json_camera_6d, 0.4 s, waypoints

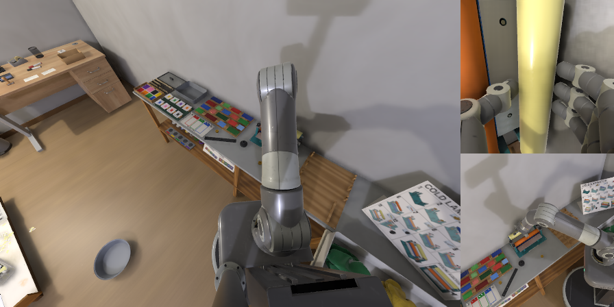R 368 -184 1055, 35 8 93, 52 -84 -13, 47, tips 0 -37 176, 30 33 178, 0 33 178, -30 33 178. Base. Camera 898, 0 -54 -84
{"arm": {"position": [0.368, -0.184, 1.055], "rotation": [-0.775, -0.533, 0.339, 0.523, -0.843, -0.128], "gripper": 0.047, "thumb": [0.000, -0.037, 0.176], "index": [0.030, 0.033, 0.178], "middle": [0.000, 0.033, 0.178], "ring": [-0.030, 0.033, 0.178]}, "base": [0.000, 0.000, 0.000]}

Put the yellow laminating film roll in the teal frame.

{"arm": {"position": [0.368, -0.183, 1.053], "rotation": [-0.775, -0.533, 0.339, 0.523, -0.843, -0.127], "gripper": 0.054, "thumb": [0.000, -0.040, 0.176], "index": [0.030, 0.037, 0.178], "middle": [0.000, 0.037, 0.178], "ring": [-0.030, 0.038, 0.178]}, "base": [0.000, 0.000, 0.000]}
